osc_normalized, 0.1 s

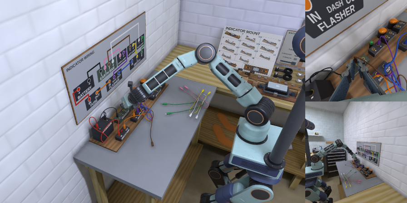R 727 30 91, 56 -37 -74, -55 -84 0, 11. Base. Camera 147 967 1009, 31 -71 -63, -92 -40 0

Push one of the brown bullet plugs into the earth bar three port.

[-0.004, 0.002, -0.006, 0.000, 0.000, 0.000, 1.00, 0.000, 0.000, 0.000]
